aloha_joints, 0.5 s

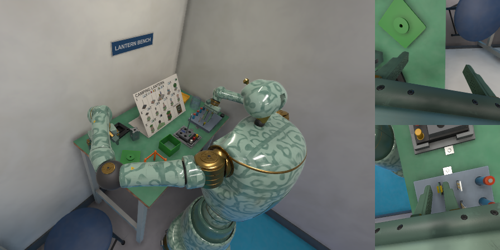R joints 62 55 -65 90 124 -95 -49, 471 -268 73, -12 41 -90, 96 27 -1, 22. L joints 79 60 -71 83 116 -111 57, 522 417 146, 0 -1 -100, 0 100 -1, 110. Torso joints 323. Base. Camera -92 611 923, 46 -57 -67, -63 -75 20
[1.374, 1.041, -1.241, 1.445, 2.033, -1.932, 0.999, 1.00, 1.080, 0.956, -1.132, 1.574, 2.160, -1.651, -0.848, 0.20, 0.323, 0.000, 0.000, 0.000]

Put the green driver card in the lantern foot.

[1.374, 1.041, -1.242, 1.444, 2.033, -1.932, 0.998, 1.00, 1.070, 0.953, -1.132, 1.572, 2.141, -1.640, -0.856, 0.20, 0.323, 0.000, 0.000, 0.000]
